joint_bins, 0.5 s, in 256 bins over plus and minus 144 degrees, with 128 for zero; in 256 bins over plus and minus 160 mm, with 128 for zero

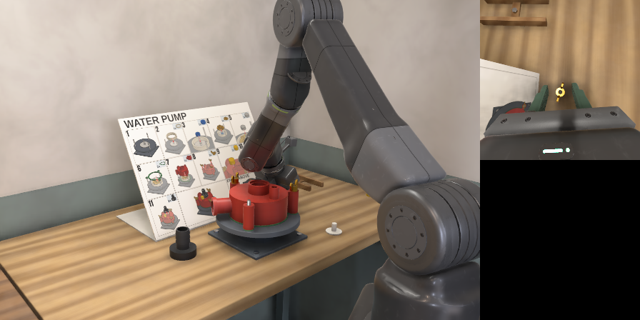R joints 36 57 83 -47 38 -74, 464 -471 21, -11 -47 -88, -97 24 0, 47. Torso joints 441. Base. Camera 37 652 484, 43 -86 -28, -89 -46 1

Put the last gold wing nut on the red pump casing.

128 128 128 128 128 128 15 128 128 128 128
